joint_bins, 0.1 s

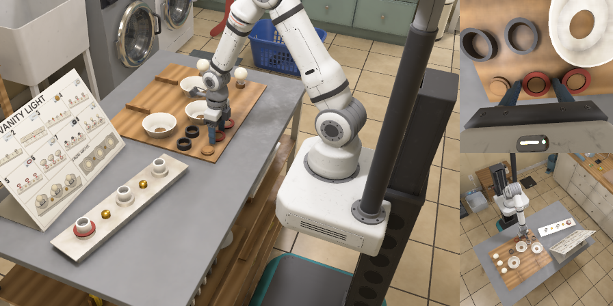R joints 11 33 126 0 22 -12, 470 -79 26, -1 0 -100, 1 -100 0, 67. Torso joints 552. Base. Camera -62 1081 1015, 29 -71 -64, -92 -40 2

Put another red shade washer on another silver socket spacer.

128 128 128 128 128 128 155 128 128 128 128
